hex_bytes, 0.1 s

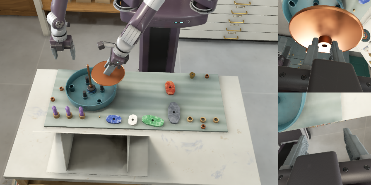R -349 1111 1093, 0 100 0, -100 0 4, 77. L -118 1003 910, -45 89 2, -3 0 -100, 27. Base. Camera 1972, 1 79 62, 100 -2 0

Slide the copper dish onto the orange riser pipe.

8008008008008008002D87BA80480A800800800FFF800800800
